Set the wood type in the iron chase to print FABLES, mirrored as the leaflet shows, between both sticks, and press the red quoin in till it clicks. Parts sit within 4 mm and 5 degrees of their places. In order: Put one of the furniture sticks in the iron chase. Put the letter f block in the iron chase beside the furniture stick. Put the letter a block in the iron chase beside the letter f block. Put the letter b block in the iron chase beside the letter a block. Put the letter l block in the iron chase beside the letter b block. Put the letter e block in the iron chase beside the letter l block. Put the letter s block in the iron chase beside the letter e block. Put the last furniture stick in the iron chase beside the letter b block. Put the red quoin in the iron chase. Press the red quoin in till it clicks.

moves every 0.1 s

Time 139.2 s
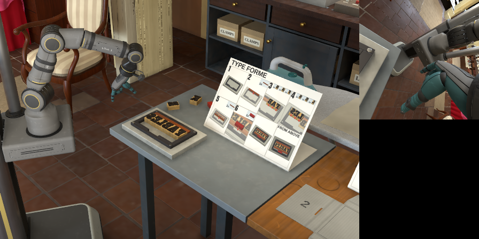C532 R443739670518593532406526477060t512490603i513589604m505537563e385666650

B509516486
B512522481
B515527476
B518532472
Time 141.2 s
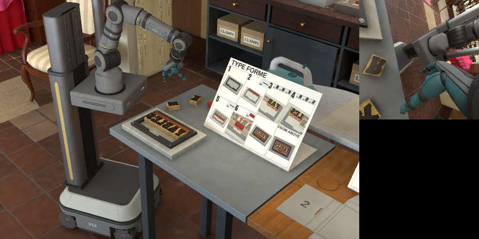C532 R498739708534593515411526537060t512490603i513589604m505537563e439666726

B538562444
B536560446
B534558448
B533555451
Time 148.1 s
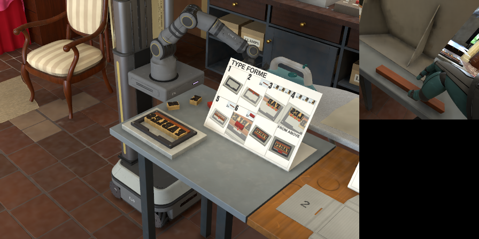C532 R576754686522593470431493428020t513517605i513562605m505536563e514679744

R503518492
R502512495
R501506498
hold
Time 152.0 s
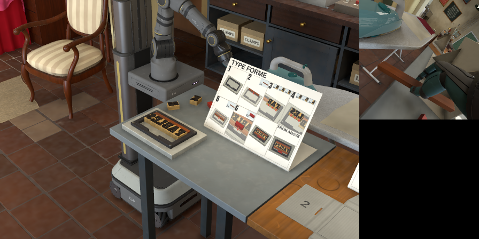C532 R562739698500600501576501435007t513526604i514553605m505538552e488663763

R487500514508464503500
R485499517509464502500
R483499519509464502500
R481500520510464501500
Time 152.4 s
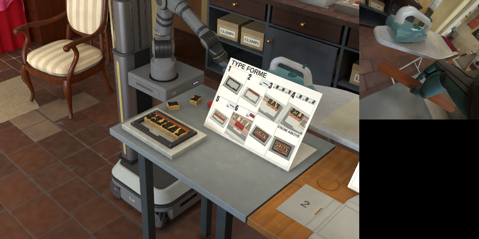C532 R557738704494599509596508474007t513526604i514553605m505538552e487663761

R480500520510464501500e494503482
R479501522511464500500
R478500524512465500500
R478500527513465499500
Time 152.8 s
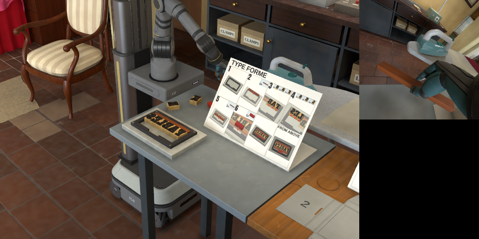C532 R549739712489598518598508519007t513526604i514553605m505538552e485664755

R478500528513465498500
R477500529513466498500
R478501527512468498500
R480500525511471498500
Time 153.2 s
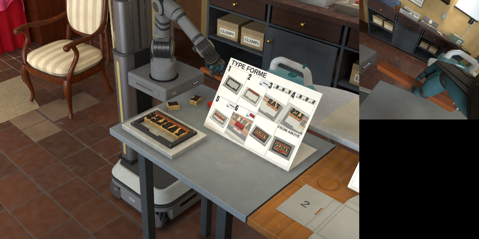C532 R541739722483595526582499557007t513526604i514553605m505538552e484666750

R485500519509477499500
R489500514507484500500
R494500507504491500500t502513496
hold
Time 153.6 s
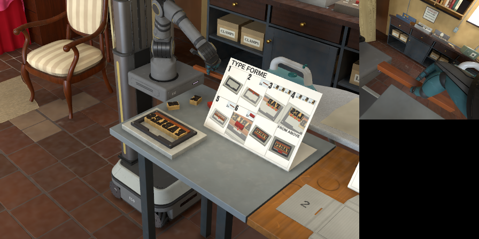C532 R537739727479593529570493571007t513526604i514553605m505538552e484667747

hold
hold
hold
B500495500
B500487499
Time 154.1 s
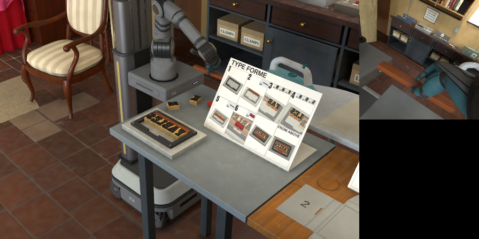C532 R537739727479593529570493571007t513526604i514553605m505538552e484667746

B500476498
B499466498
B499457498
B499449497
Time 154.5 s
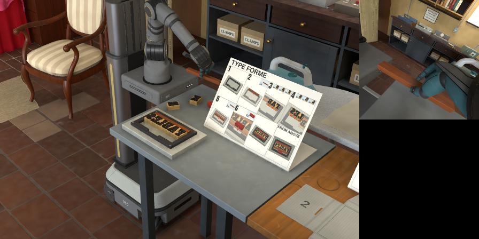C532 R527739717479593530570493571007t513526604i514553605m505538552e474667737

B499442497
B498437496
B498433496
B498430496
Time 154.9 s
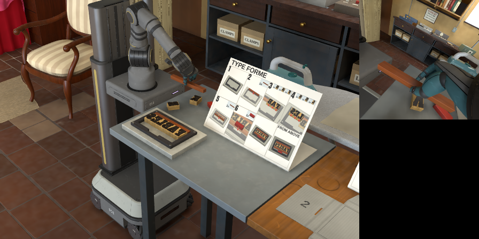C532 R508739699480593530571493570007t513526604i514553605m505538552e455667719

B499428496
B498428496
B498430496
B498433496
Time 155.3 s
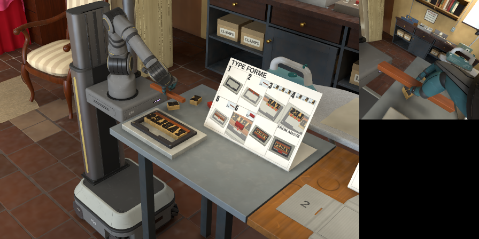C532 R486739677480593530572493569007t513526604i514553605m505538552e433667699

B499438496
B499444497
B499451498
B499460498
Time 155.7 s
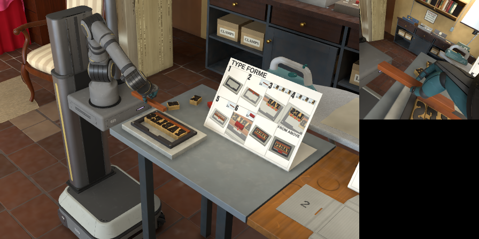C532 R468739660480593531573493569007t513526604i514553605m505538552e415667682

B499469498
B500479498
Rt503513496 B500489499
hold
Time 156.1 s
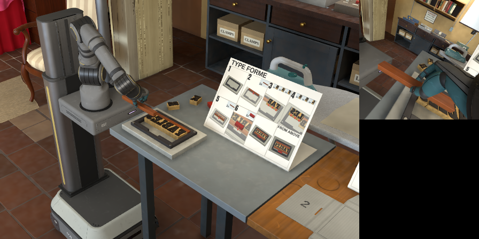C532 R460739653481593531573493568007t513526604i514553605m505538552e408667676

hold
hold
hold
R501500498
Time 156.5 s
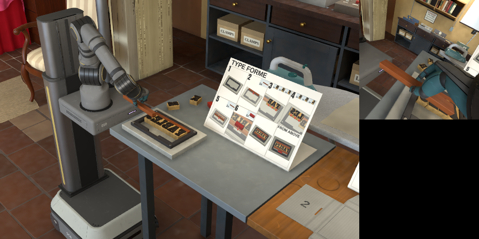C532 R461739654480593530573493568007t514526605i514553605m505538552e408667676

R504500493
R510501486
R518502474500499500500
R526503463
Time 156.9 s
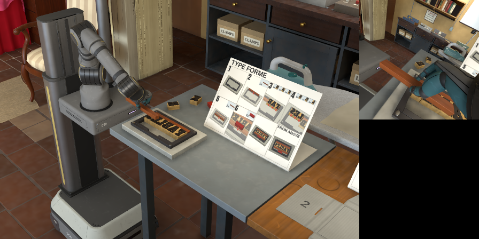C532 R465739648480593530572493569007t514526605i514553605m505538552e409670670

R532504454500499500500
R534506451500499500500
R530510456t500513496
R524513465
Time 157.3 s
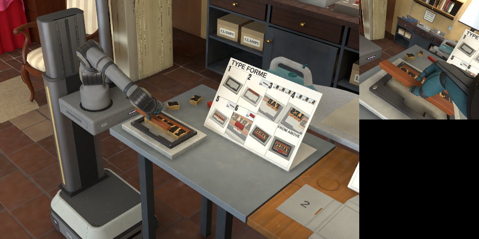C532 R476742631479593531571493570007t514526604i514553605m505538552e417683654

R515513478
R508510488
R503506496
hold
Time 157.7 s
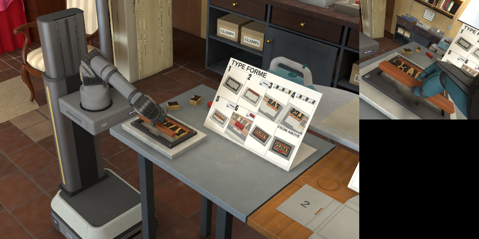C532 R479745627479593530571493570007t514526604i514554605m505538552e421690649

hold
hold
R499503499498499498500
R499506499497498497500
R499509500497498497500
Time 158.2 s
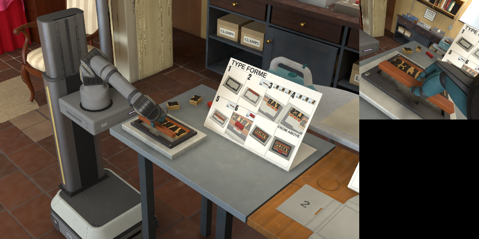C532 R479747627481594528571493571007t514526604i514554605m505538552e421690650

R499509500497499497500
R499509500
R499508500
R499505501
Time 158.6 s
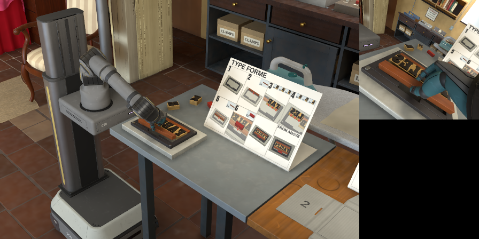C532 R479750627483595526570493571007t514526604i514554605m505538552e420690650

R498503502
hold
hold
R500501500501500501500
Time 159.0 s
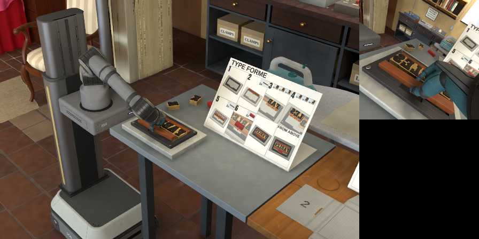C532 R479751627483595526570493571007t514526604i514554605m505538552e419689650

R500502499502500502500
R500504499503500503500
R501503499503500503500
hold
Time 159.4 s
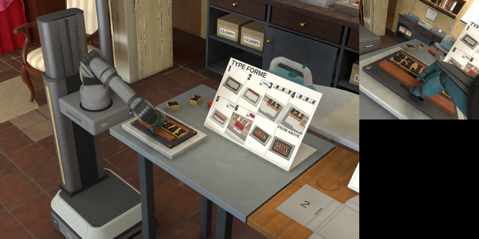C532 R479752627480594529570493571007t514526604i513554605m505538552e421691649

hold
R500500500
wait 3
R499499500499500499500t500510497i501490497
R499499500498500498500t500503499i500497499
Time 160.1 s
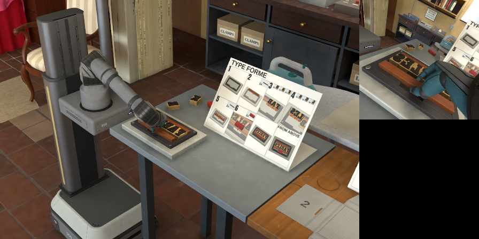C532 R479752627480594529570493571007t513526604i513554605m505538552e421692648

R499498500498501498500t500499500i500501500
R500497500498501497500t500499500i500501500
R499497500501501493500t500498500i500502500
R499497499504501489500t500498500i500502500
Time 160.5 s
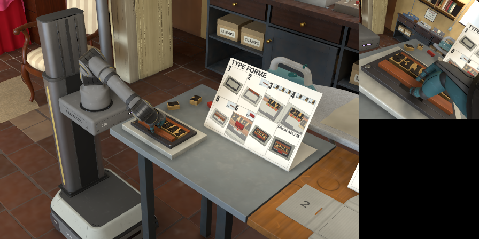C532 R479751627486595528570489570011t513523605i513556605m505538552e419690649

R497497499507502485500t500497500i500504500
R497497499508502482500t500497500i500502500m500499503
R497496499509503481500m500499506
R497497498509503481500m500499506
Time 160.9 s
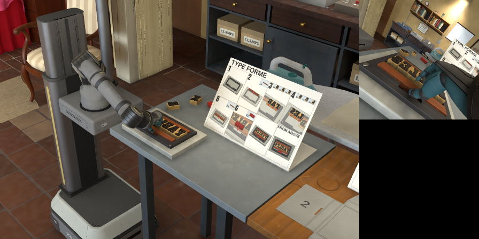C532 R479750627508592538568467566014t513521605i513558605m505537557e412691647

R498498499509503482500m500500505
R499499500508502484500m500500504
R501501503505501490500m500500502
R504502505503500495500m500500502
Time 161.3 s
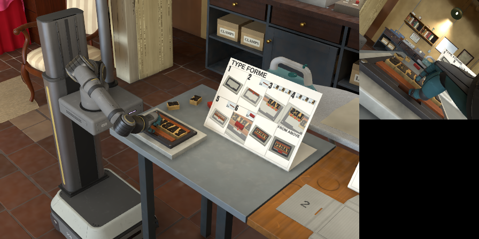C532 R479750628524586545562451561014t513520605i513558605m505536561e407695645

R506503507
R507502506
hold
R502500502
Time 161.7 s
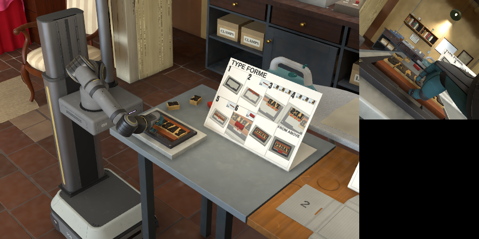C532 R481750629525586545561450561015t513520605i513558605m505536562e407695644

hold
Rt499500500
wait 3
R501500500
Rt500501499
hold
hold
Rt500502500
hold
hold
R499496499t500497500i500505500
R498493498t500496500
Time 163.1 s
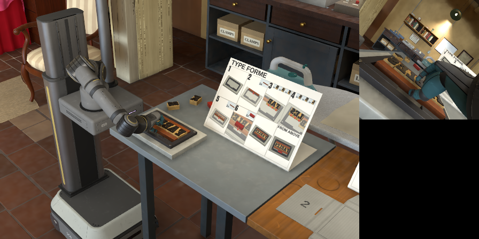C532 R481750630525586545561450561016t513519604i513559605m505536562e408695645

R498490498t500496500
R500488500499501500500t500498500
R505484506496503498500
R510481513492505496500
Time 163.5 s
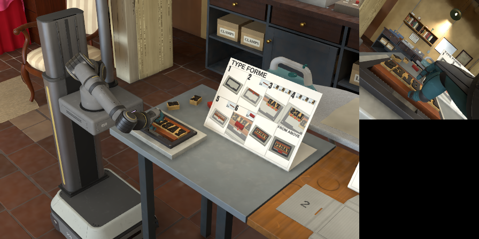C532 R481746630526586544562450561021t513516604i513563605m505536562e407692646

R519482523488508495500
R527485532485511494500
R535490540484513495500
R538493545485513497500
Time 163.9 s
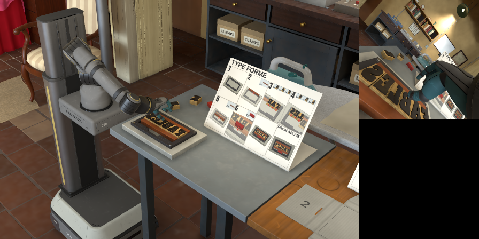C532 R491741639536590525566457561021t513516604i513563605m505536562e404679657

R541497547486513498500
R543499548487514499500
R543500548488514499500
R543500548489514499500
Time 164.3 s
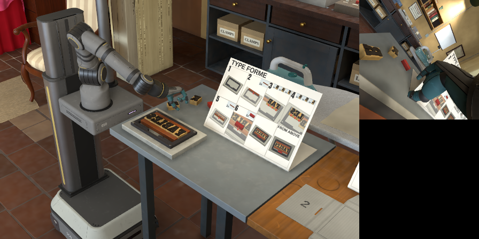C532 R506740656540592503576466556021t513516604i513563605m505536562e407670669

R543500548489513500500
R543500547490513502500
R538501541491511503500
R532502534493510504500
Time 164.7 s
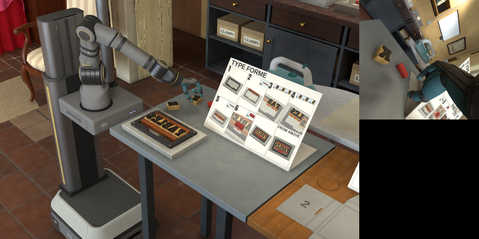C532 R521741672536592485585475547021t513516604i513563605m505536562e415667678

R527503528493508504500
R525503525494508504500
R522504522495507504500
R519505519496506505500
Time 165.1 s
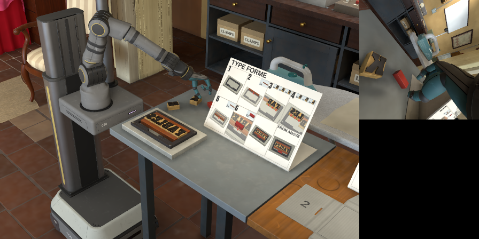C532 R530743681529592475590483540021t513516604i513563605m505536562e425666688

R514506514497504504500
R509506510497503503500
R504504504
hold
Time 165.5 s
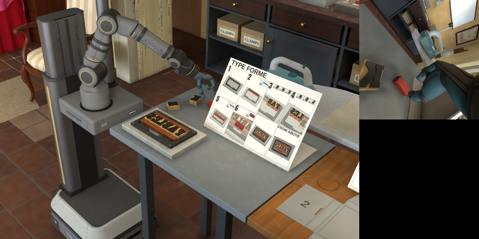C532 R534745686523593470592488536021t513516604i513563605m505536562e431667695

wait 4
R499500499
hold
hold
hold
R501504499
